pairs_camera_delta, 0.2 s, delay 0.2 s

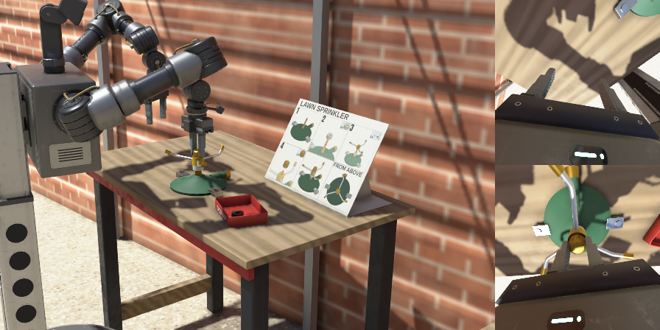R -164 -44 2212, 0 95 32, 69 23 -69, 29. L -327 -169 2410, 0 95 32, -41 29 -87, 81. Base. Camera 1619, 0 -95 -32

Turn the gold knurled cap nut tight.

R: position x=+0 y=+0 z=+0 grip=+15 | L: position x=+0 y=+0 z=+0 | base forward=+0 left=+0 turn_left=+0.0
